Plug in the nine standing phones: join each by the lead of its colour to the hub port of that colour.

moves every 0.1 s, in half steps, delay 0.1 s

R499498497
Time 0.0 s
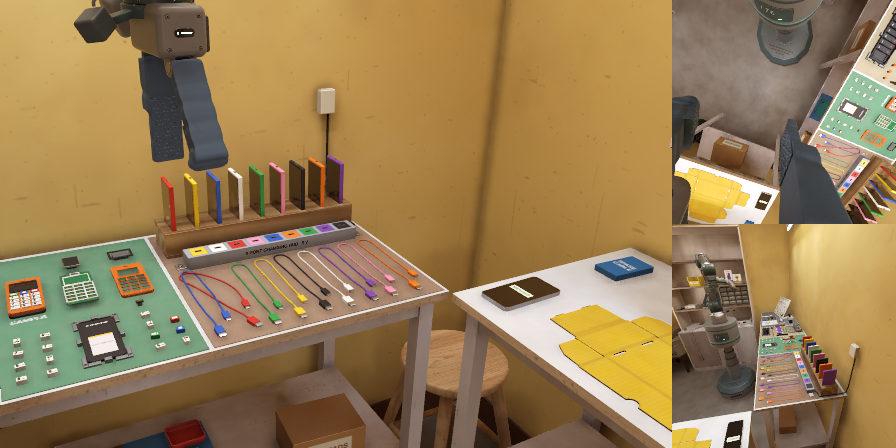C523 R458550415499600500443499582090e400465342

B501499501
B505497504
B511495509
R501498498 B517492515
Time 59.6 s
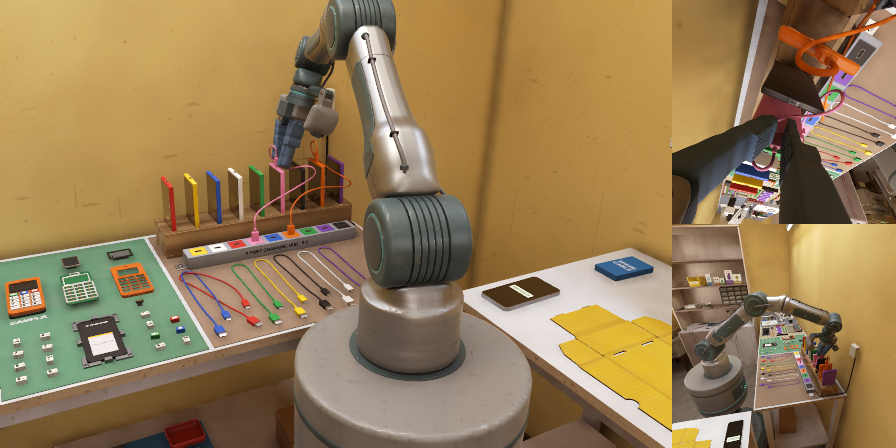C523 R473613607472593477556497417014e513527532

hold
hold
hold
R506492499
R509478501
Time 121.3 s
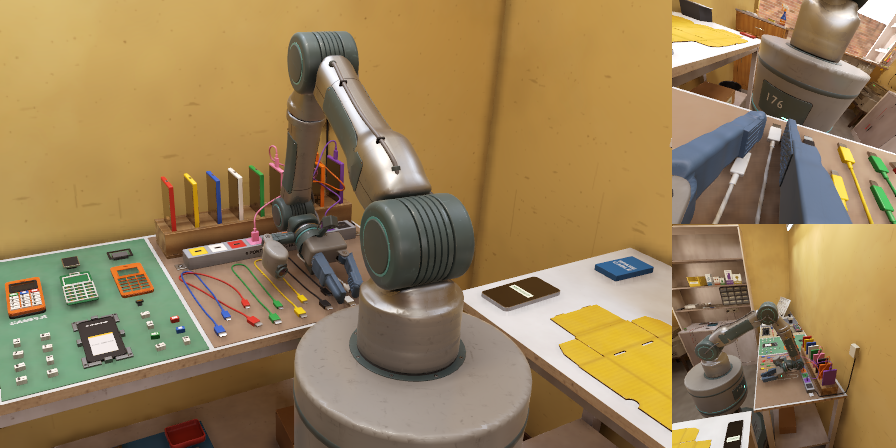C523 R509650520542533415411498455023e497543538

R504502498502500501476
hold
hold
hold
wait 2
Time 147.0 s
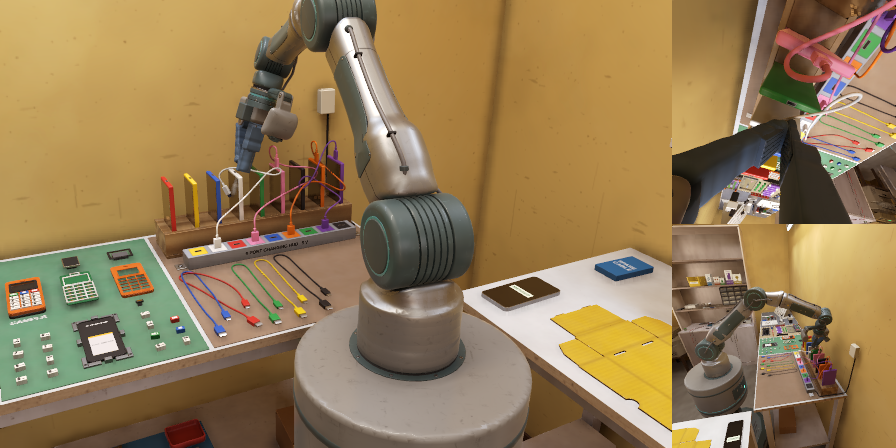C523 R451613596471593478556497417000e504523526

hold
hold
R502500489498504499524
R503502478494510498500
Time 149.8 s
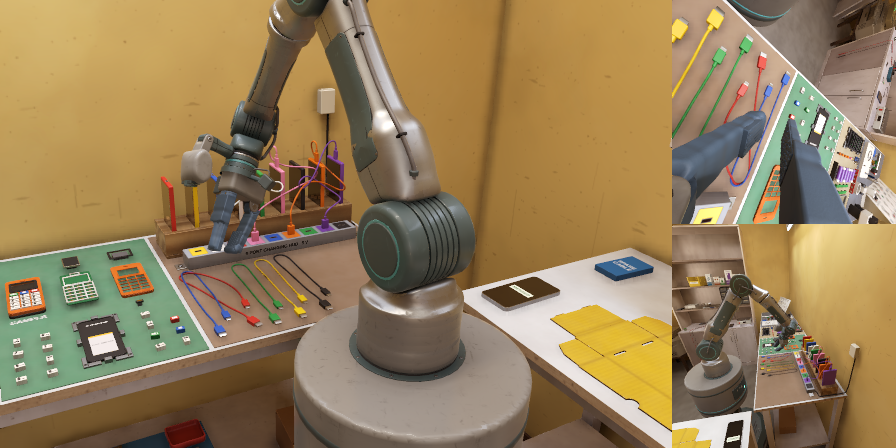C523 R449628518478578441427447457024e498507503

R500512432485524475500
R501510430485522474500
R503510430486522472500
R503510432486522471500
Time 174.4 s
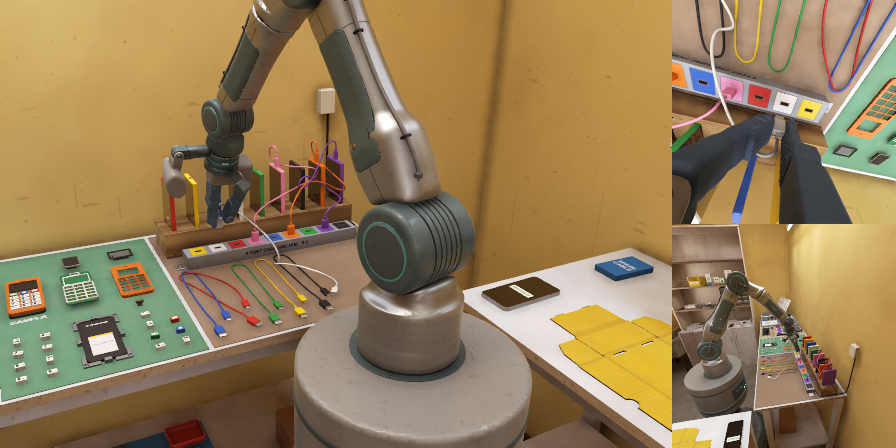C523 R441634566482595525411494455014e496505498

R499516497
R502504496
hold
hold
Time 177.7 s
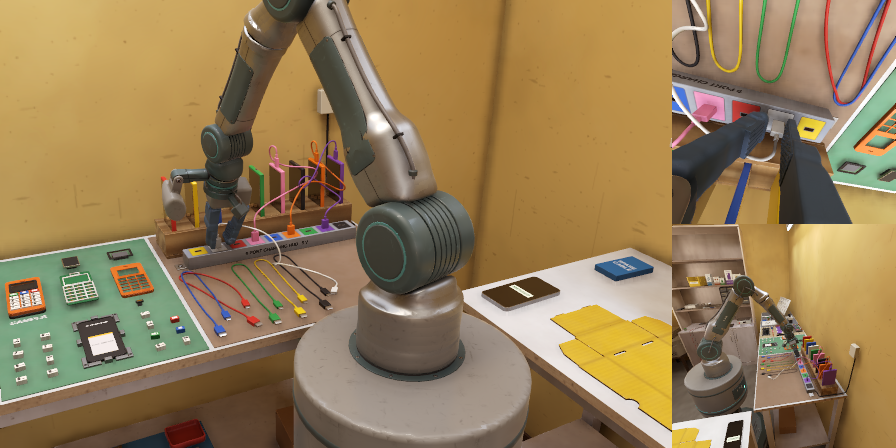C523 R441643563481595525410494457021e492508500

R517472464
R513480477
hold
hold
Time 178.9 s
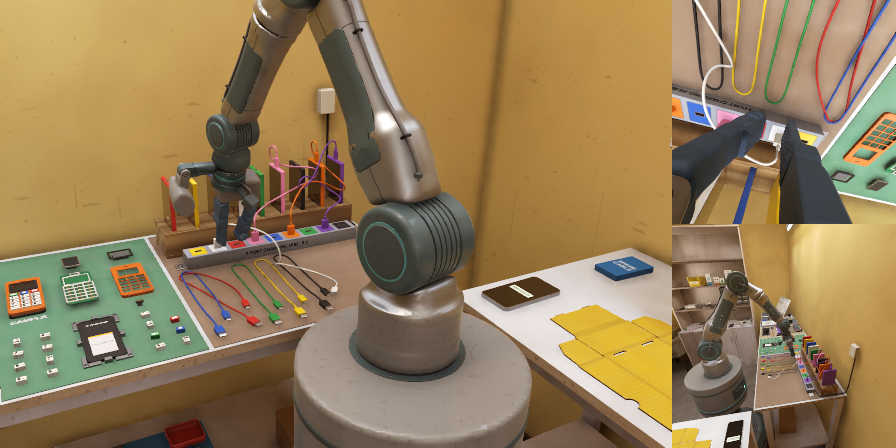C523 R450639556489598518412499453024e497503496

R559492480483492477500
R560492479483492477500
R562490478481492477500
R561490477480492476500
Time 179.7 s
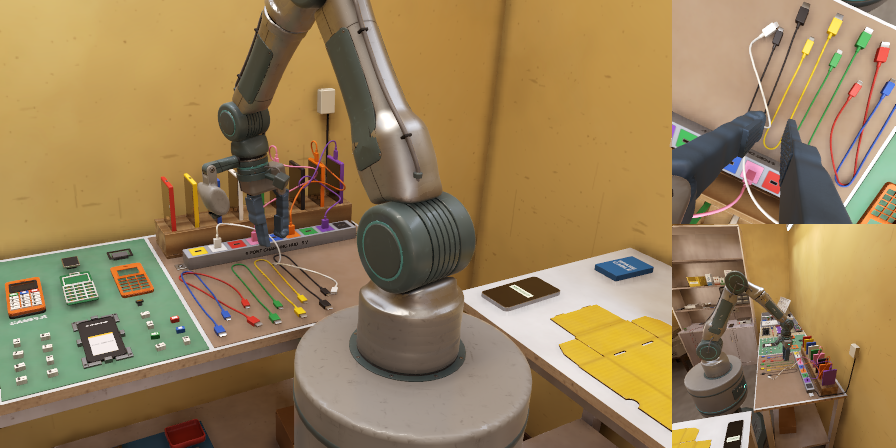C523 R473636547520598492420511441024e499504499

R560490479475494477500
R561490478474494478500
R561488476472496477500
R561488476471496478500
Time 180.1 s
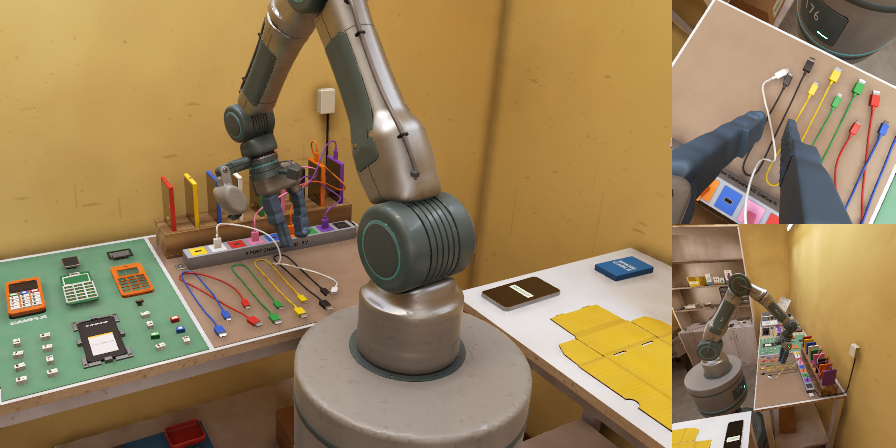C523 R485634543534591475424511435024e499507504

R560490475469496478500
R559488477468498480500
R557490477466498478500
R555492478465498479500
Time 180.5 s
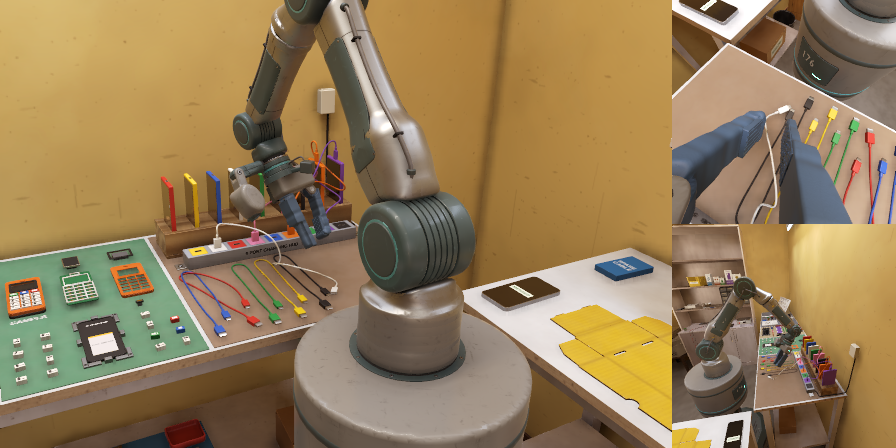C523 R497632539547577457427507432024e498512511

R545500480467498480500
R537508485468498482500
R528518487468498482500
R524522489470498483500
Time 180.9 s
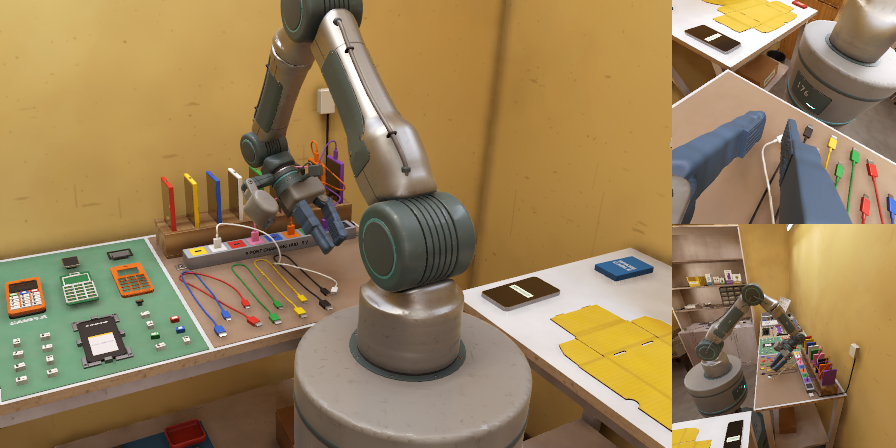C523 R504634536557559442429500430024e496522521

R520524491472498486500
R517522492473498487500
R515520492477498489500
R511514494484498493500
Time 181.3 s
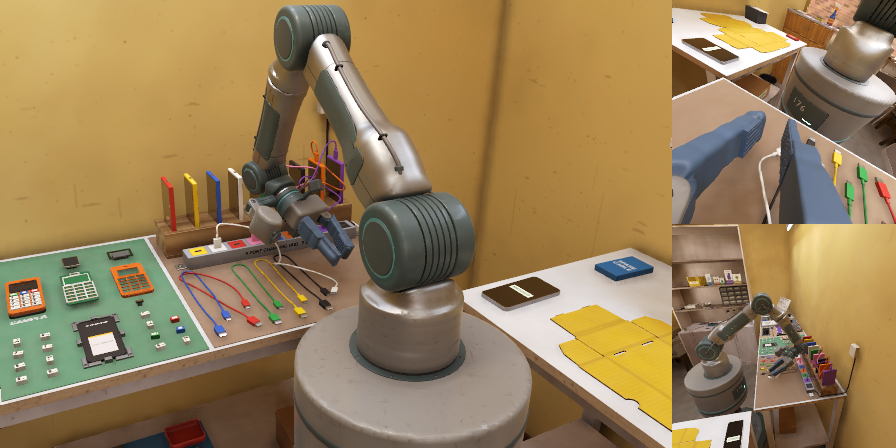C523 R507639535562541433429493430024e492534530

R506506495492500496500
hold
hold
hold
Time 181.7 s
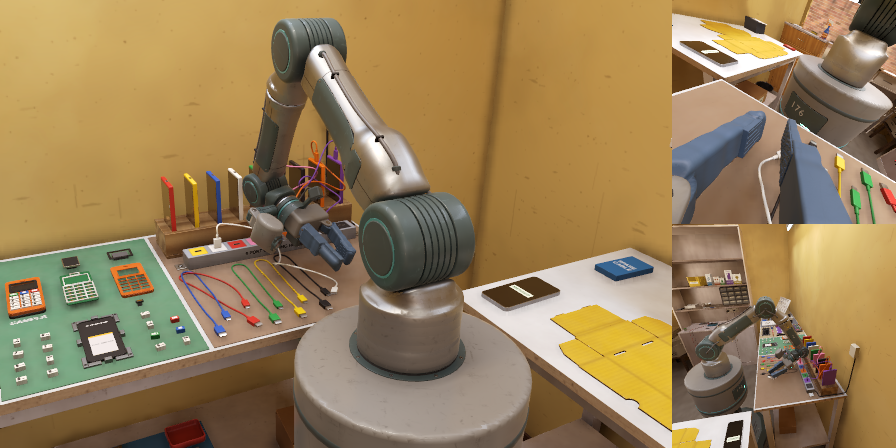C523 R508640534563537432429492430024e492537531

R501500497501504502500
R499500496502512503500
R500502493504522502500
R499504491505530504500
R497506490505536503500
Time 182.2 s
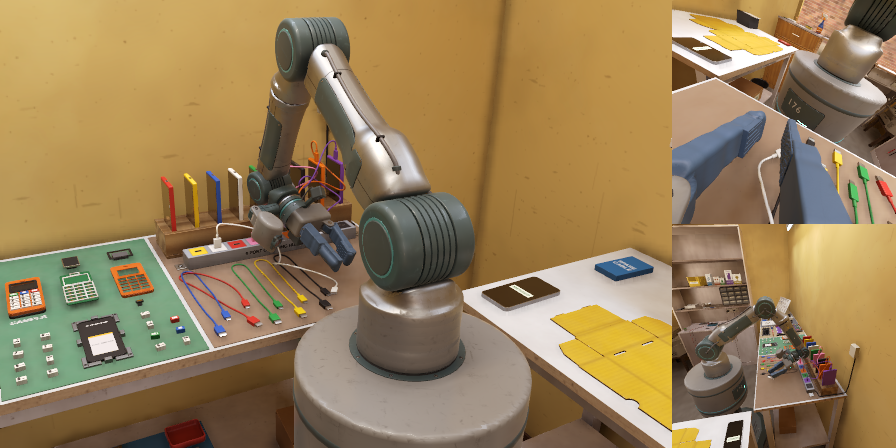C523 R507640533555539426422492438024e495536533

R495506491504540504500
R494506492503542503500
R495504491502542504500
R492504490500542503500
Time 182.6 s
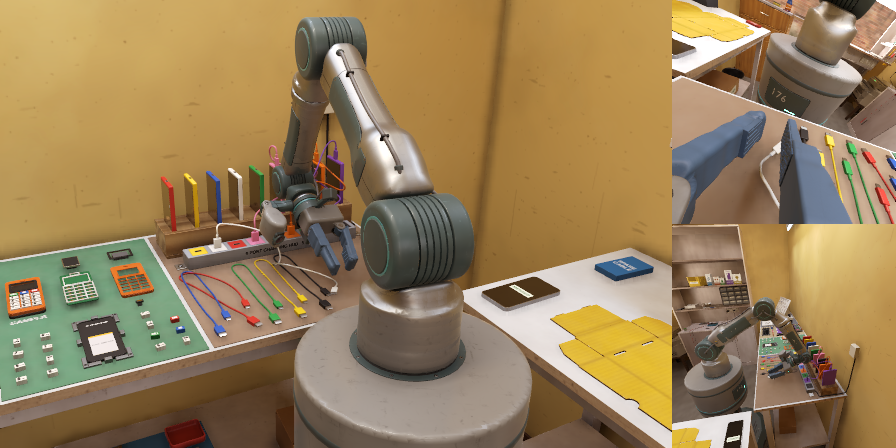C523 R506642532532542415408492461024e504536537

R494504491499542502500
R493504492497542501500
R493504491496542500500
R493504491494540498500
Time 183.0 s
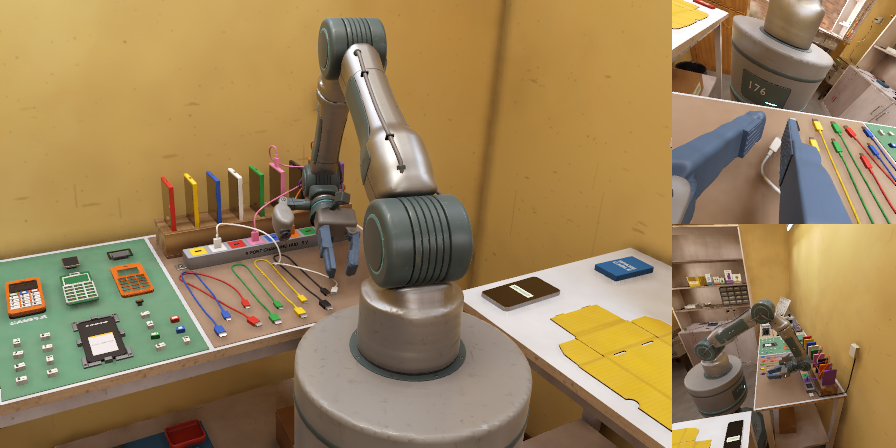C523 R504643531506541409401490490024e513537539

R493504494494536498500
R495502495496528499500
R497500496498518500500
R498498496498510500500
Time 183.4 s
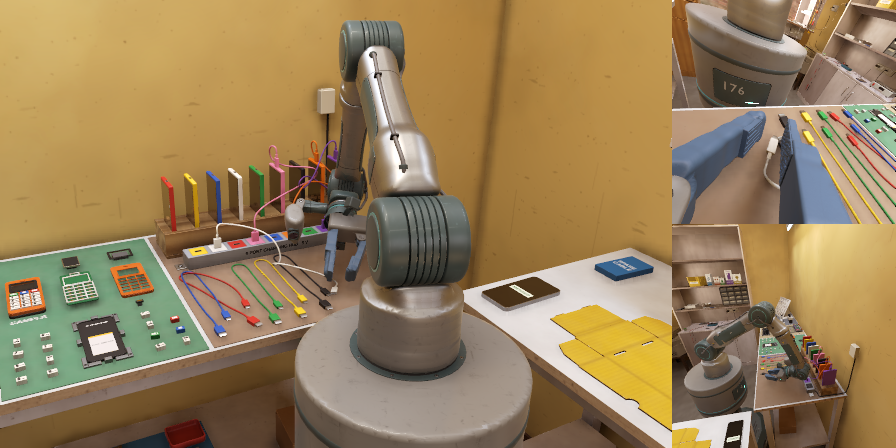C523 R503644530485538409401492513024e520538541

hold
hold
hold
hold
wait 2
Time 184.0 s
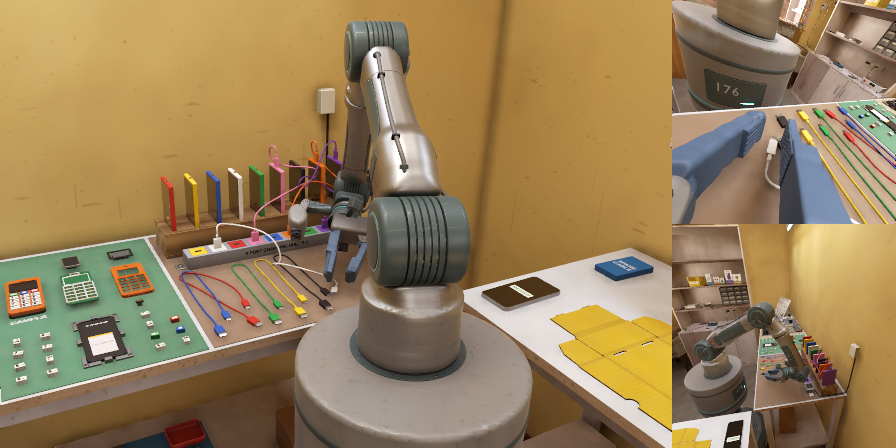C523 R503644530482537409402492516024e520538541

R498498498
hold
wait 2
R503508512500500500494
R505520522
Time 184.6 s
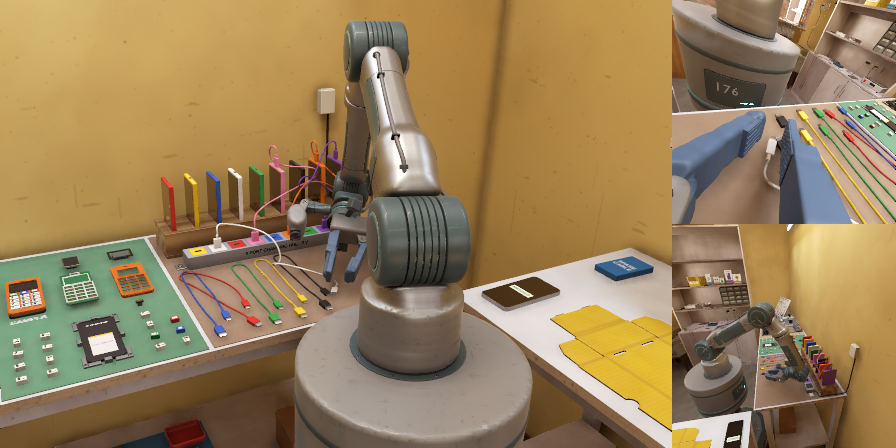C523 R502644530482537409402492516024e520539542

R503524518
R502520504
R500512496
R500508496
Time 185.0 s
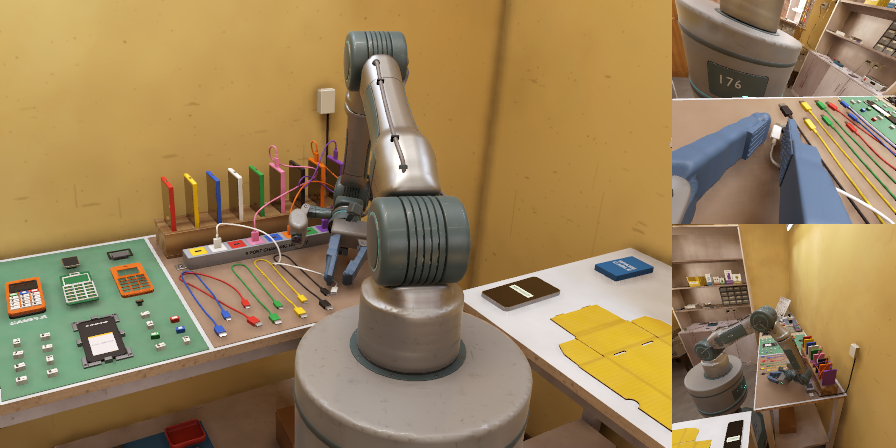C523 R503649533483537409402492516018e521543544

R498502490
R497500484
R497498480
R499498482
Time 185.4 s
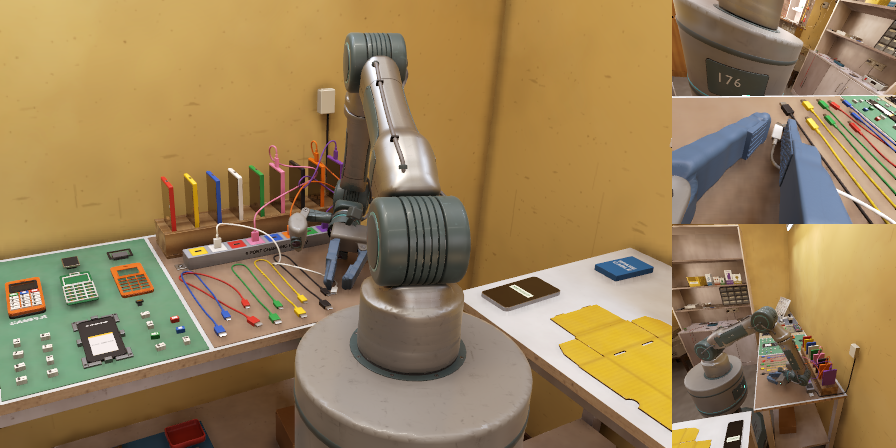C523 R503650531482537409402492516018e520543544

R499502488
R500504494
R500504496
hold
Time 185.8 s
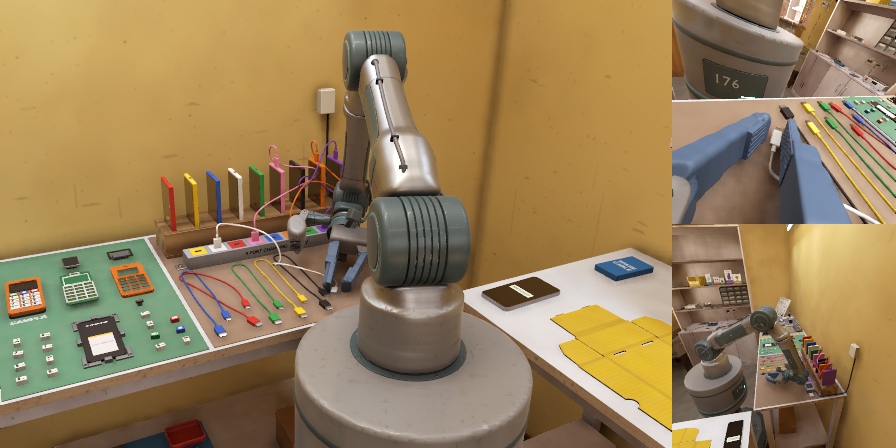C523 R502650529483537409402492516018e520542544

hold
R500504496502500500491
hold
hold
hold
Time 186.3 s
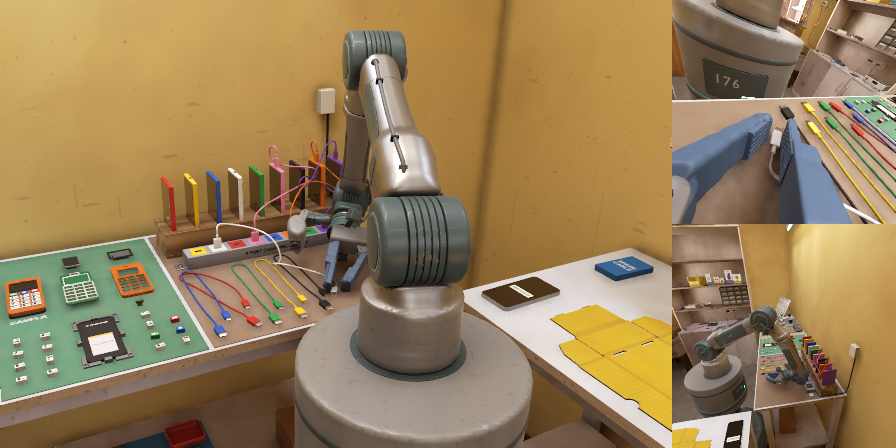C523 R502650529483537409402492516011e520542544

hold
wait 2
R498504498500500500496
R498504498500500500508
hold
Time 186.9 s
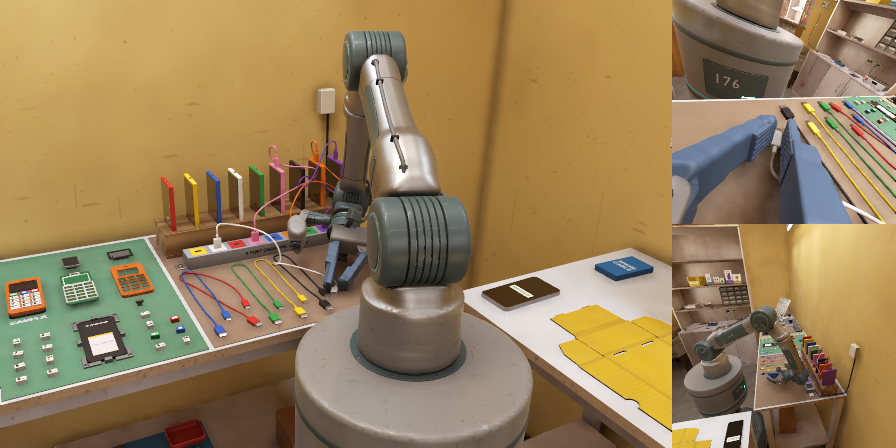C523 R502650529483537409402492516010e520542544

hold
hold
hold
R498496496502502500504
R498488498
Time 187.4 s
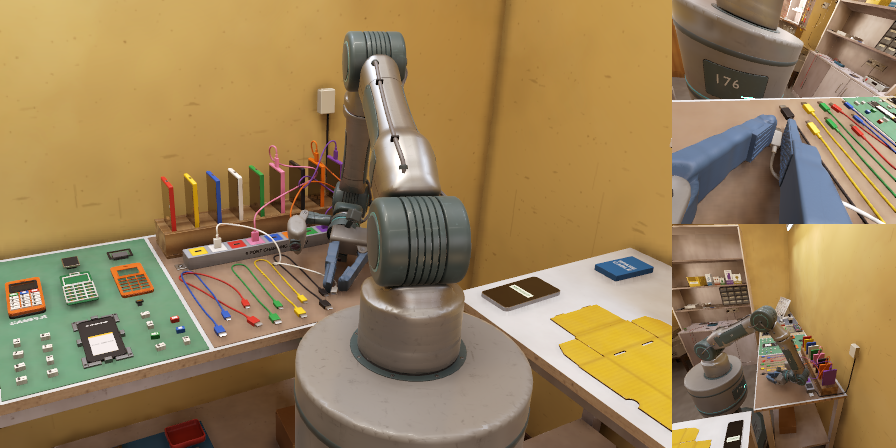C523 R502650529483537409402492515011e520542544

R498474500504498504500
R496464506506494508500
R489460515513492515500
R483462522518488520500
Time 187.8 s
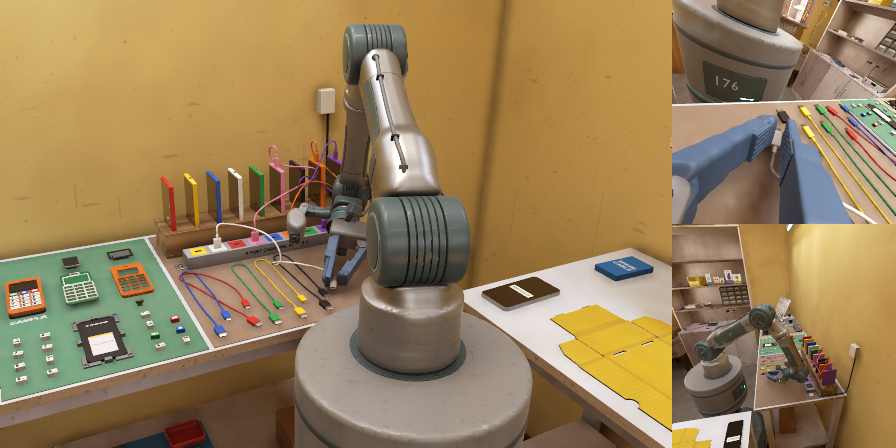C523 R502645530483539410402488513011e519536540

R479464529522486524500
R478466529522484527500
R476466532522484527500
R475468531523482528500
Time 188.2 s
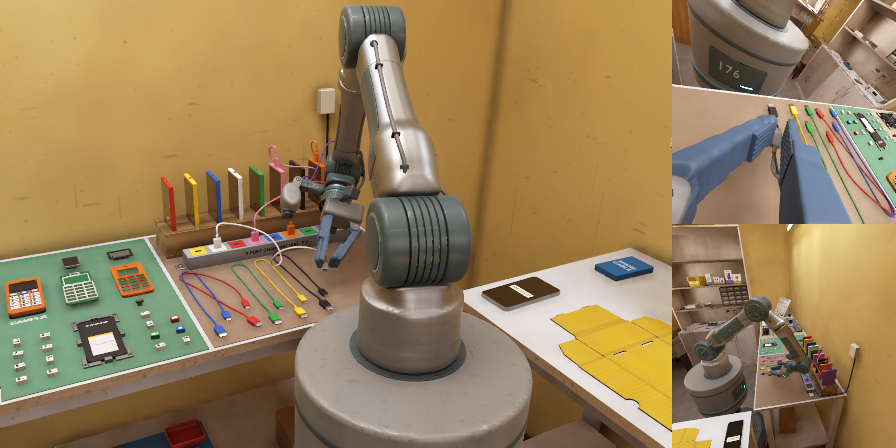C523 R497638536484550415405470500011e517529535

R477466531523482528500
R477466530523482528500
R477466533523480526500
R476468532523480525500
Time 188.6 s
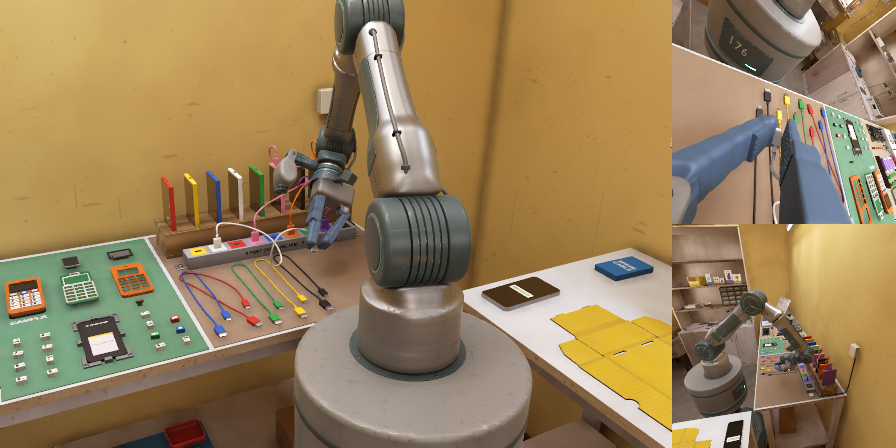C523 R492632543484560422413453482011e516523529

R476466532522480526500
R477466531522480526500
R478466531523478525500
R476466530523478525500
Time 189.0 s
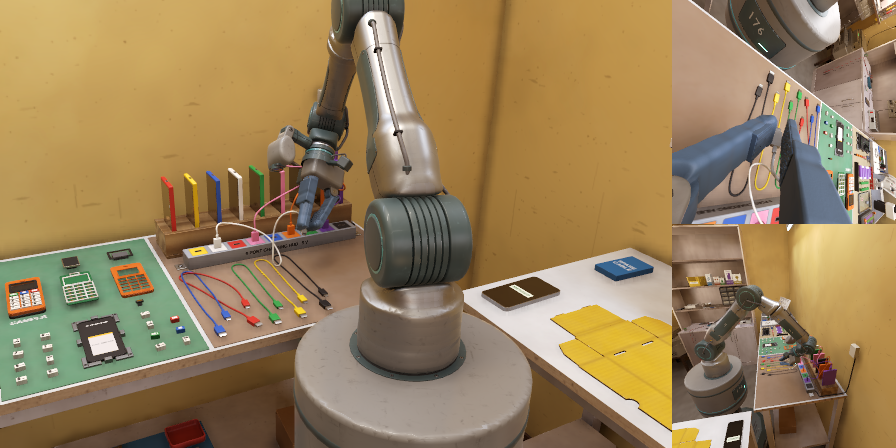C523 R487625550483569430427444462011e515518524

R475466532521478524500
R477466532522478524500
R477466532522476523500
R475466531523476523500
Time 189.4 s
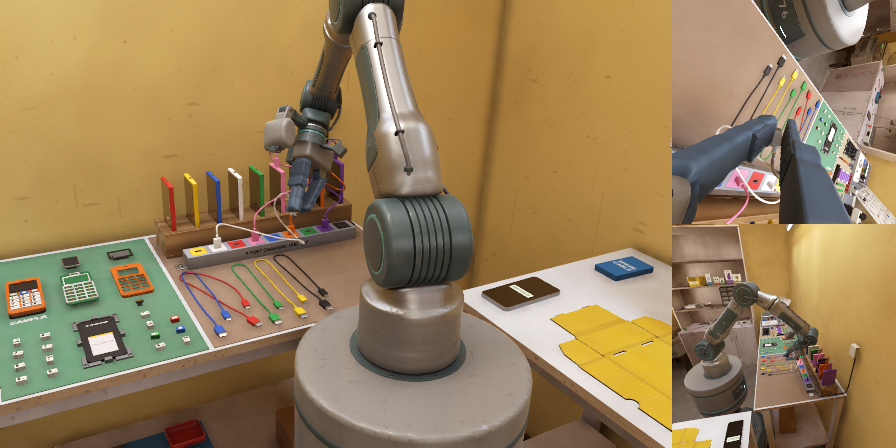C523 R482619557481577438445440442011e514514520

R473470533523474521500
R471472537522474522500
R470474538522474520500
R469474538522474521500
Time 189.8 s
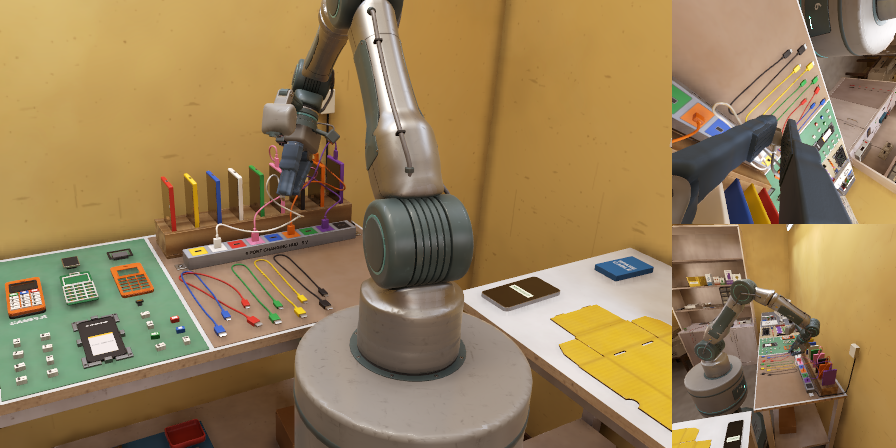C523 R476613564479583447466444425010e513513518

R470474538523474519500
R468474536522472520500
R469476538522472519500
R470476538521472520500
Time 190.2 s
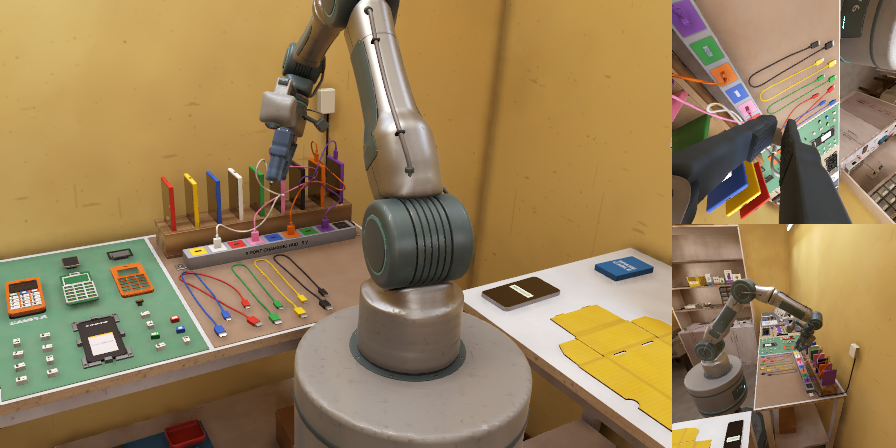C523 R470608572477587456490453412010e511513518

R470474538521472519500
R470474538522472518500
R468474538523472517500
R470474538522472516500
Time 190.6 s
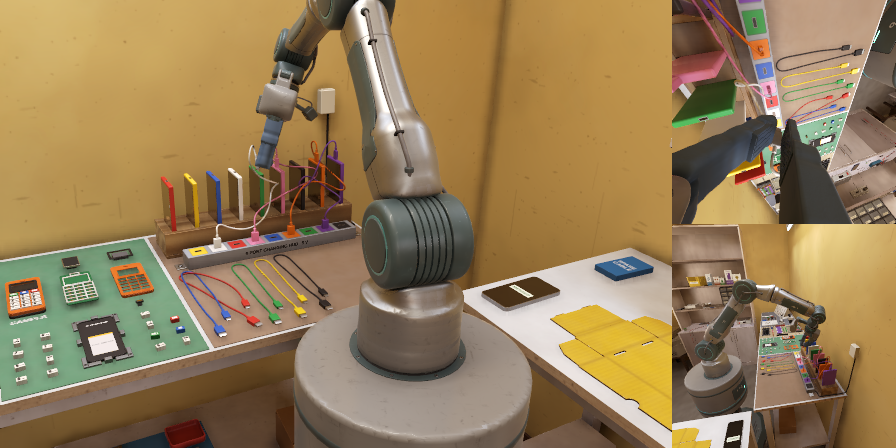C523 R463604580474590465513467406010e509514518

R469478538523472516500
R471484537522472515500
R471498535520472514500
R472512534515470512500
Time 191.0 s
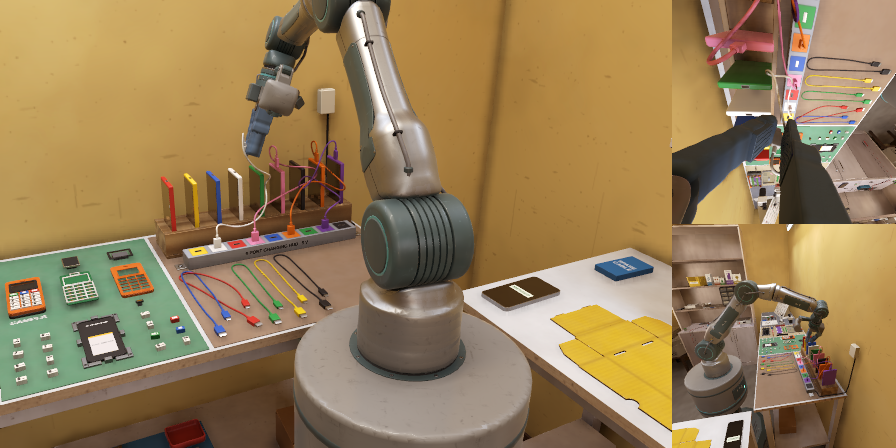C523 R457600588471592473534484407010e507516520

R472524533513472511500
R475528529511474509500
R481522520510482507500
R490512513506488506500
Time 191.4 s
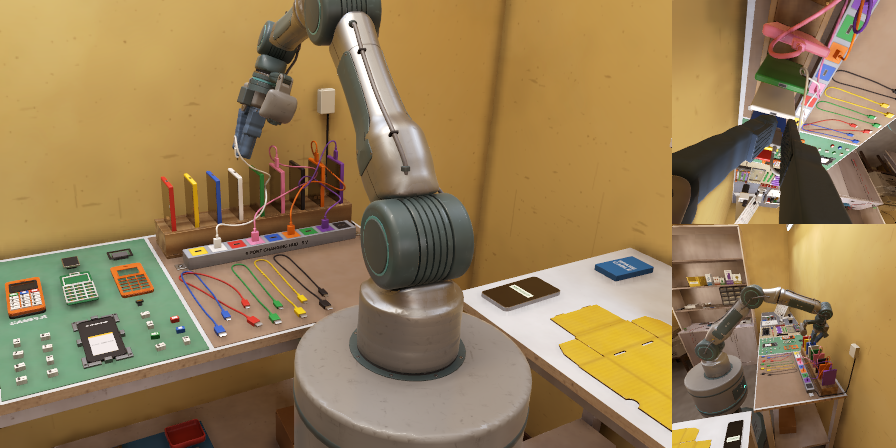C523 R451605595469592475553495415010e504522525

R497504505505494503500
hold
hold
hold
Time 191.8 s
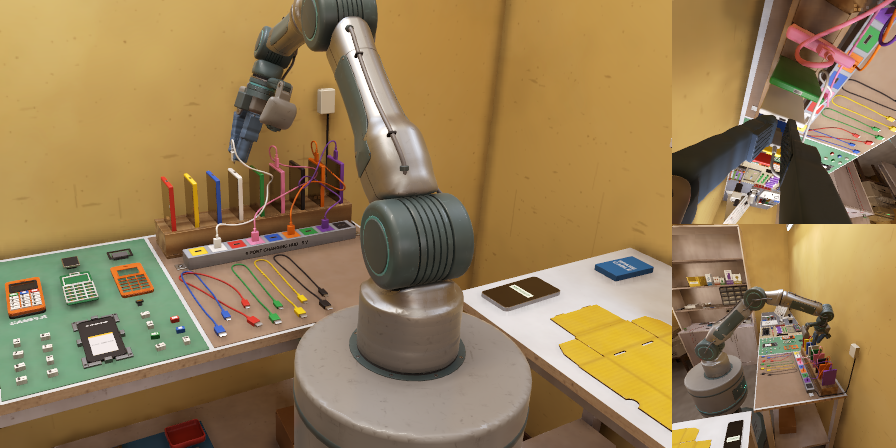C523 R450607596469592477556498417010e504522526

hold
hold
R504496498
hold
R506496499
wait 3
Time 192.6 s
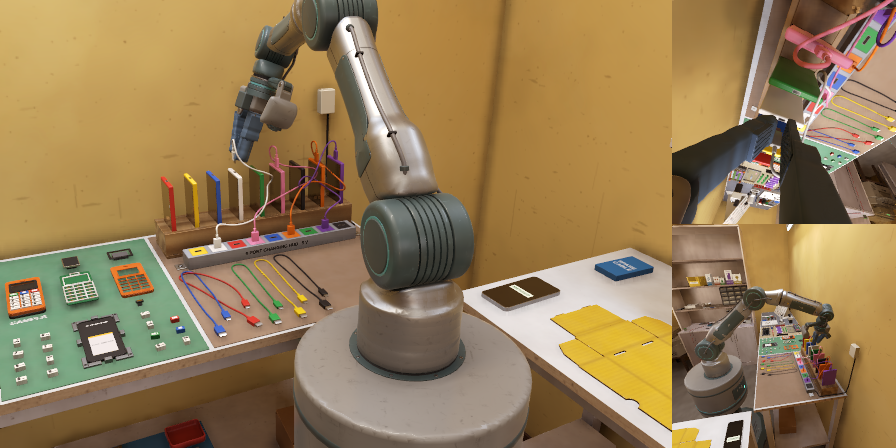C523 R450607596469592477556498417010e504522526

R502506494499504502490
R502516489498508503500
R503518492
R503514495
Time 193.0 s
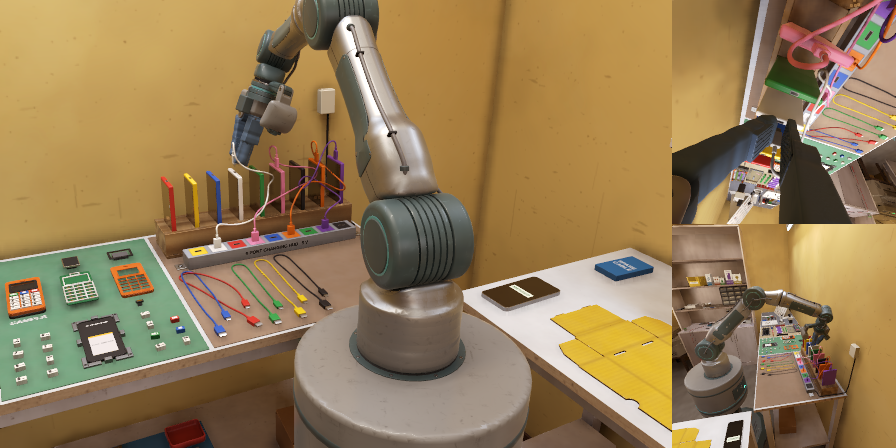C523 R450610595467591477553498415010e505522525

R501512498
R501510498
R502506497
R504506498
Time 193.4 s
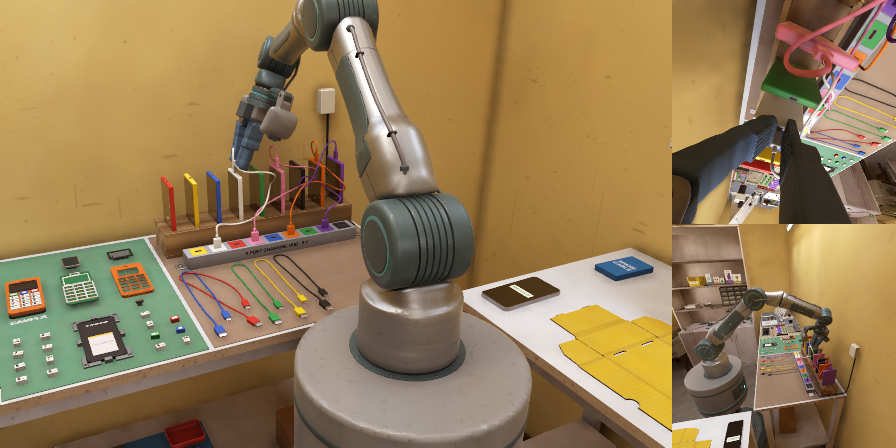C523 R450612595466591477553498415010e504522526

hold
hold
hold
R499506497502500497500
R498510496503500495500
